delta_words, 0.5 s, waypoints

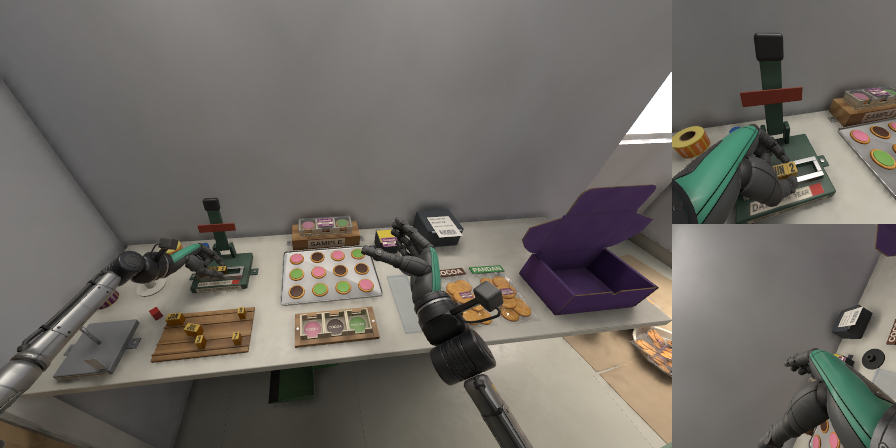R 95 320 358, -76 -17 63, 63 9 77, 96, tips 15 -12 123, 21 106 124, 4 106 125, -13 107 122, -28 104 102. L -323 545 471, 59 80 11, 16 1 -99, 10, tips 16 -29 124, 16 -64 126, 7 -45 63, -10 -43 56, -22 -42 50. Base. Camera 594, 0 63 78, 100 -1 0

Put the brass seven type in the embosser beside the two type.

R right 0 L right 1 up 11 near 1 open 2t498502500i500499500m499501510r500502508l500503508 B500500500
